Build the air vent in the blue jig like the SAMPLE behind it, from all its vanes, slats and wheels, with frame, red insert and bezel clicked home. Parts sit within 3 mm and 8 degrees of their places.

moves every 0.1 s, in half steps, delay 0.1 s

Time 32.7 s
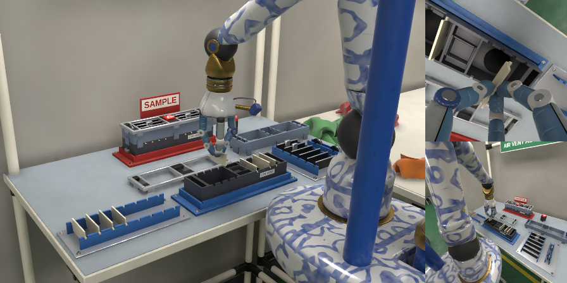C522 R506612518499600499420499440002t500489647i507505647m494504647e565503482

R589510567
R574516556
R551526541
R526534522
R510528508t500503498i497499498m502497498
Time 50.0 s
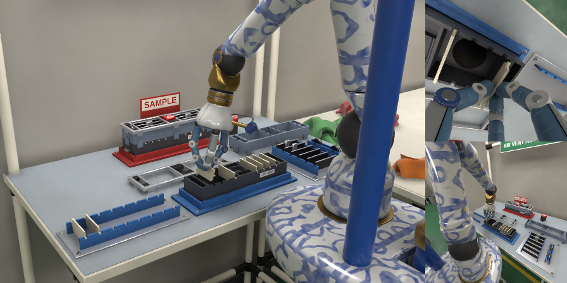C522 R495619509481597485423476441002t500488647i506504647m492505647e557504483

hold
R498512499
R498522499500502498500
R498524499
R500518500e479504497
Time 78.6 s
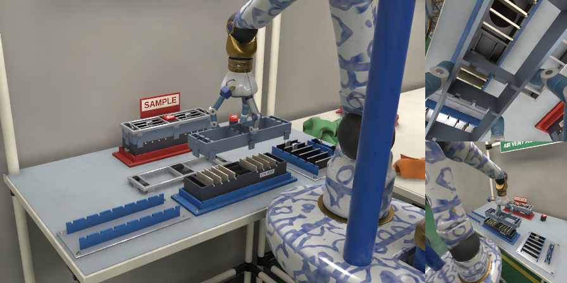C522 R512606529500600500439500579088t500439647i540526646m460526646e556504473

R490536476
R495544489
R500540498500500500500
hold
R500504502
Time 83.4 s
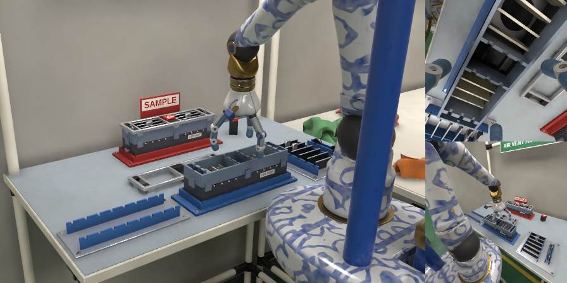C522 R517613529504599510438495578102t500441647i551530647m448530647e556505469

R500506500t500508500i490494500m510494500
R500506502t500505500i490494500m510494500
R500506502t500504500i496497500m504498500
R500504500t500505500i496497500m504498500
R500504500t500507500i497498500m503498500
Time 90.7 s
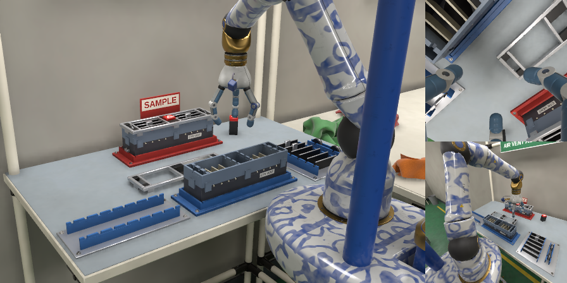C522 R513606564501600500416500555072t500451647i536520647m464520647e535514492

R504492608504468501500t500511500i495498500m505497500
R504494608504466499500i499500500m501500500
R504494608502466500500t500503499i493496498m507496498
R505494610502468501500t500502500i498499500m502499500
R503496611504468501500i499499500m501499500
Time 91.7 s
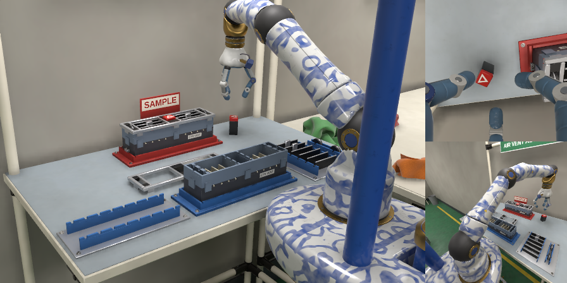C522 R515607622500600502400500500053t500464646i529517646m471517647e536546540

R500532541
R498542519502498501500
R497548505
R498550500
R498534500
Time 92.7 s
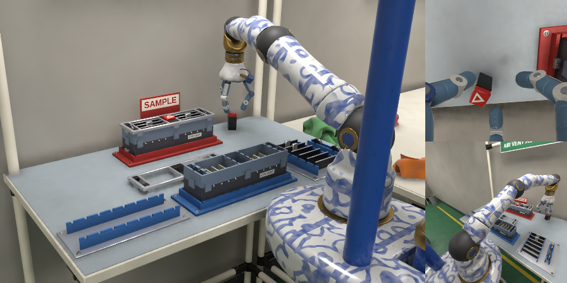C522 R515619625499600503400499498054t500464646i530517647m470517647e537554545

hold
R500498527509498502500
R499500554518494506500
R501506564522494507500
R499514556522494507500
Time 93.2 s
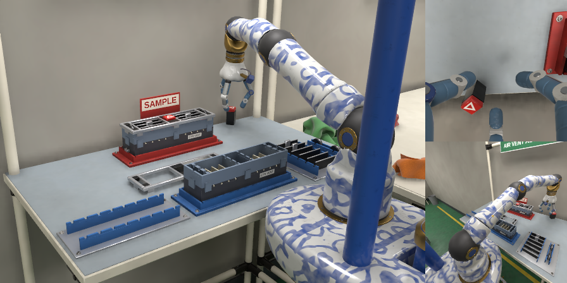C522 R515620634496599512400496495054t500464646i530517647m470517647e540558548

R500528535520494505500e487494491
R499542515514496505500e476486479
R500542502509498504500
R500532500
R500520500
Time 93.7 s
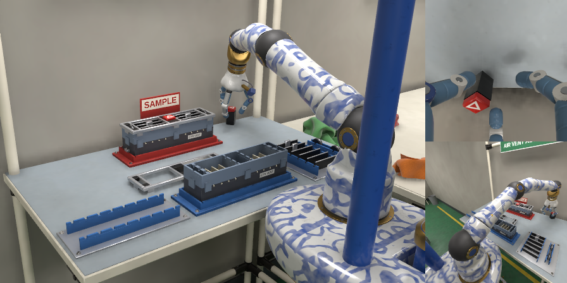C522 R515629639491597523401493491054t500464646i530517647m470517647e537556546

hold
hold
hold
R502484500
R502470500
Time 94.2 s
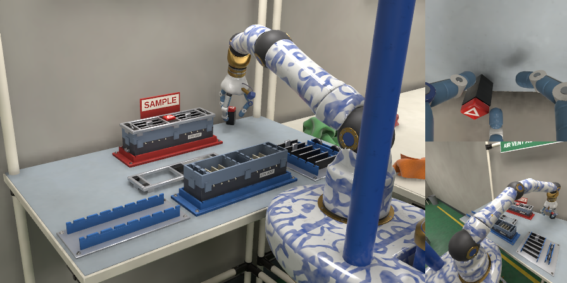C522 R515628639491597523401493491054t500464646i530517647m470517647e536556545

R500468500499510502500
R500476500497520503500
R500482500497526505500
R500484502498528507500
R499484502498528509500
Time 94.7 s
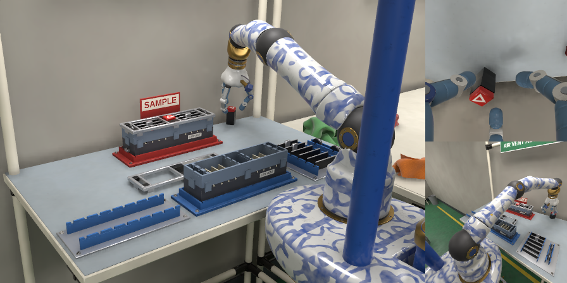C522 R515622639492597523401490508054t500464646i530517647m470517647e537555546

R499486504498526507500
R501490504499516504500
R500496502
R500500500500502500500
hold
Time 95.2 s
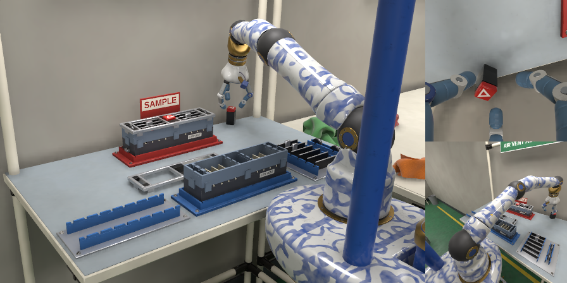C522 R514621640491597523403487521054t500464646i530517647m470517647e538556546

hold
hold
B506496500
B514489500
B521484500
B520484500
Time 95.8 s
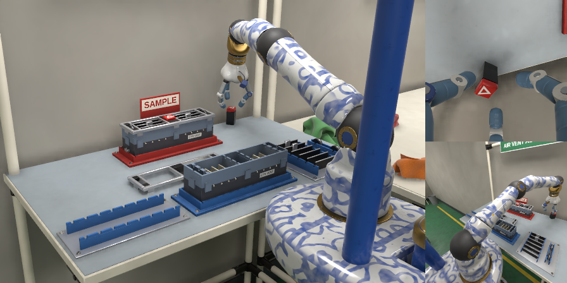C522 R514621644492597523403487521054t500464646i530517647m470517647e538556552

B513490500
hold
hold
hold
hold
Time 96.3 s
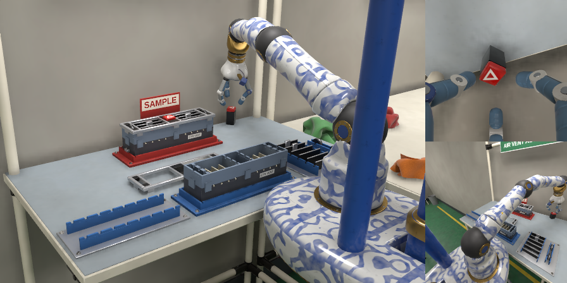C522 R514621650492597523403487521054t500464646i530517647m470517647e538556556

hold
hold
R500520502
R500542502
R502546501
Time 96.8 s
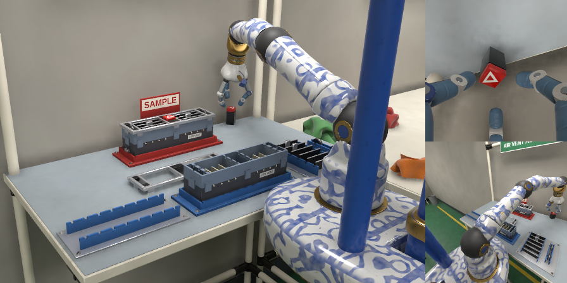C522 R515625650492597522403487521054t500464646i530517647m470517647e537557557

R500532500
R500518500
hold
hold
hold
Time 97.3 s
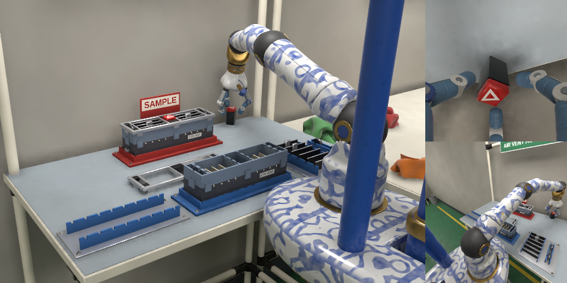C522 R515630650492597523403487521053t500465646i530517647m470517647e537559557

hold
Rt500502500i498499500m503499500
Rt500505500i496497500m505497500
hold
Rt500505500i496497500m505497500
Rt500504500i495498500m505497500
Rt500504500i495498500m505497500
Rt500504500i495498500m505497500
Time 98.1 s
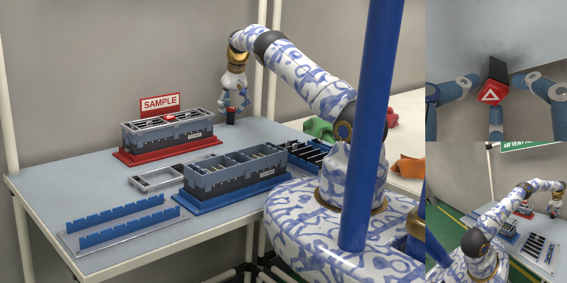C522 R515630650492597523403487521040t500471646i524514647m477513647e537559557

Rt500504500i496497500m505497500
Rt500504500i500499500m501500500
Rt500502499i496498498m504498498
Rt500504498i492496496m509495496
Rt500504498i491495496
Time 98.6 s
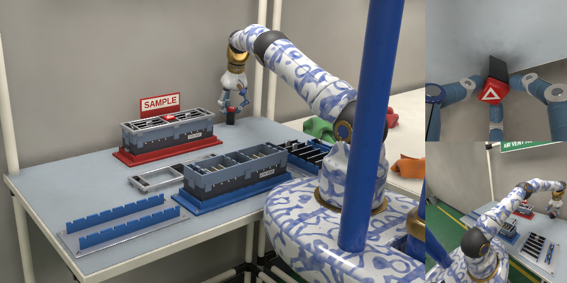C522 R515630650492597523403487521034t500474646i522513646m479512647e537559557

Ri492496497m508495497
Rm507496497e511492501
Re520486505
R502500500i493497498e525486508
Re527488508
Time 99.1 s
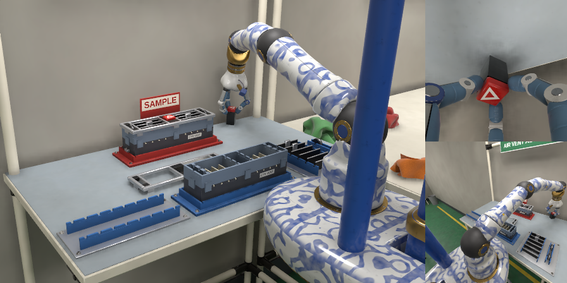C522 R515630650492597523403487521033t500474646i521512646m480511647e540557558

Re527490510
R500498500500498500500e527490510
R500482500e522490507
R500458500500500500500e515488501
R500428498500504500500
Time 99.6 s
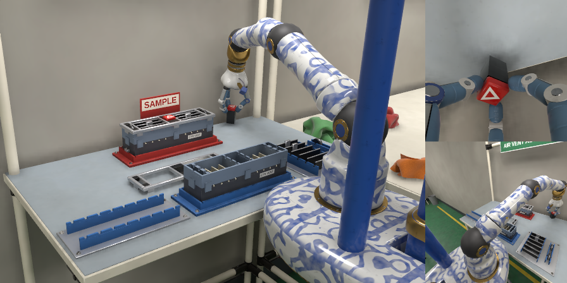C522 R515626650492597523403487520033t500474646i522512646m480511647e546554559

R500406498500506500500
R499410496500506500500
R500426492500508500500
R501442479500510500500
R499450463500510500500
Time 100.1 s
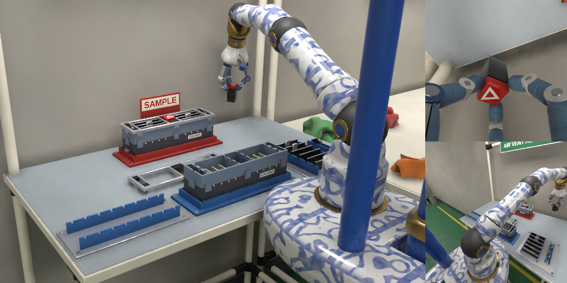C522 R515605648493597524405487527033t500474646i522512646m480511647e547548557

R499458445500510500500
R499464428498512500500
R501470411498514500500
R500476399500516500500
R498482391500516500500
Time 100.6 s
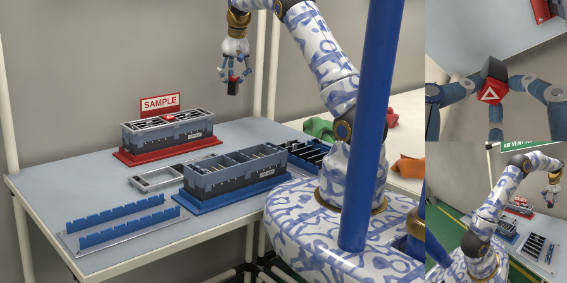C522 R515597629495597525408486538033t500474646i522512646m480511647e547525538

R499486387498518499500
R499492389498518499500
R499496387498518499500
R498498385498516500500
R497498389498516500500
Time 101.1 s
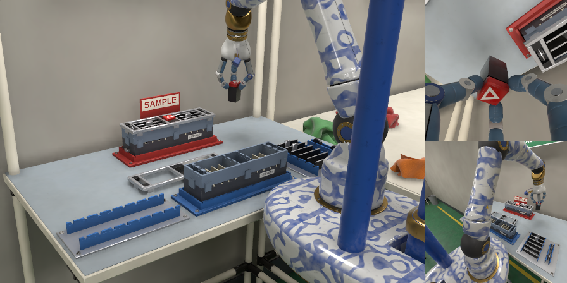C522 R514594600499597526415485551033t500474646i522512646m480511647e552510515

R497500389498518499500
R497502389498518499500
R497502389498518499500
R497502387498516499500
R497502387498516499500
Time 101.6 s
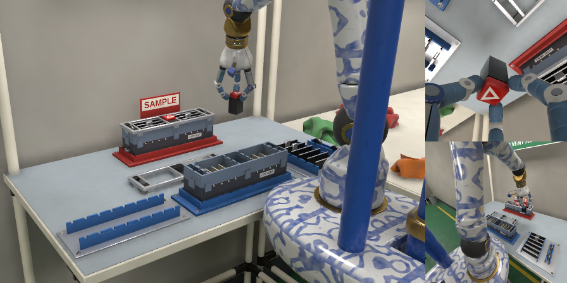C522 R514595567503597525425486564033t500474646i521512646m480511647e564503498

R497502389498518499500
R497504389498518499500t500505498i493495497
R497506389498518499500
R497510389498516500500
R497512389498514500500
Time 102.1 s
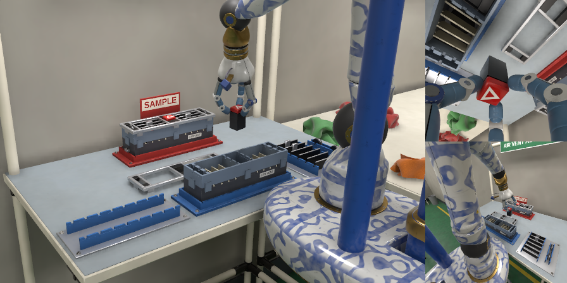C522 R514596541507597525435486574033t500474646i522512646m480511646e575502490

R497518404498512499500
R496522425498508499500
R497528453
R499532478
R499522494
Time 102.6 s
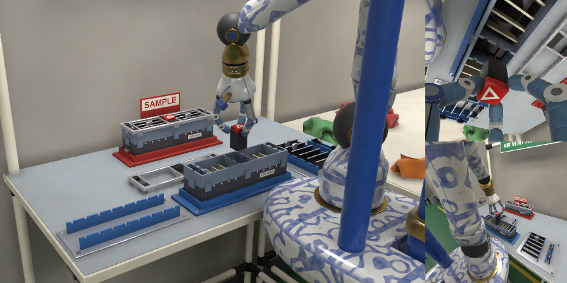C522 R514602524509597524439486578033t500474646i522512646m480511646e577502488

Ri492497497m506496498
hold
hold
R500500500
hold
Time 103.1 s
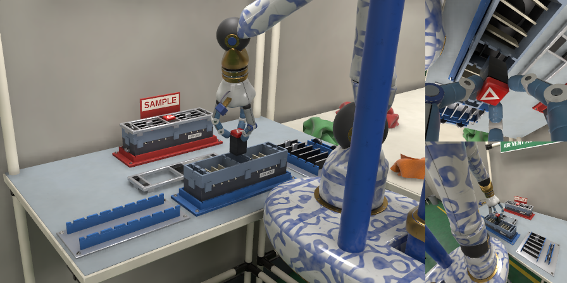C522 R514604524509597523439486578033t500474646i521512646m479511647e576502488

R502512501496502501500
R503524503491504504500
R501534504493504504500
R500538500
R500534498
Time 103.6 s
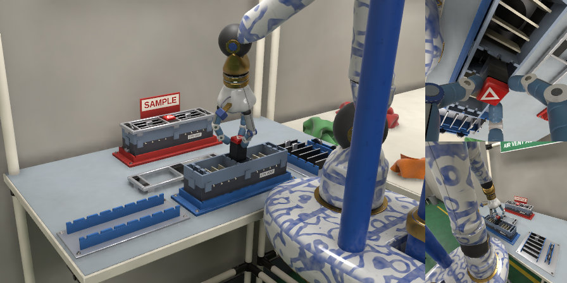C522 R514610525507598519441489580033t500474646i521512646m479511647e573502489

R500524500
R502518500
R500516500
R500510500
hold
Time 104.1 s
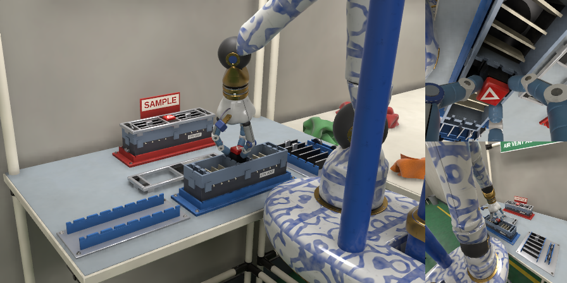C522 R514615524507598519441489580033t500474646i521512646m479511647e569502491

hold
R500500500t500504499i495497498m506497498
Rt500502499i498499499m502499499
Rt500499500i501500500m499500500
Rt500499500i501501500m499501500
Rt500498500i501501500m498501500
Rt500498500i502501500m498501500
Rt500496500i503502500m497502500
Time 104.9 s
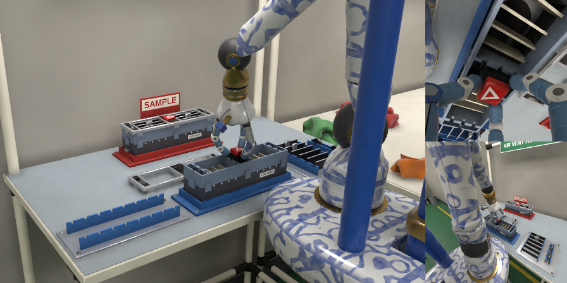C522 R514616524507598519441489580038t500472646i523513647m477513647e569502491

Rt500498500i503502500m496503500
hold
hold
R500498500
R500488500i501500500
R500478500498500500500t500499500
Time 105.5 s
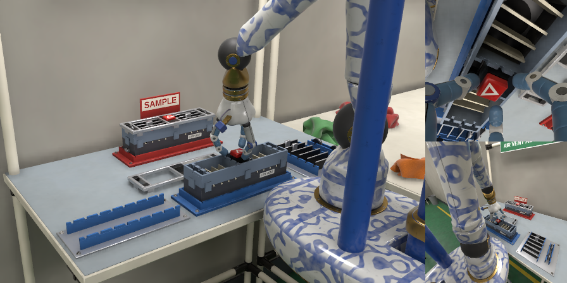C522 R514615524507598519441489580045t500470646i526515647m473515647e570502490

R502476501488500503500
R502480501479500507500
R504486501476498510500
R504488499476498510500
R502492500483500506500
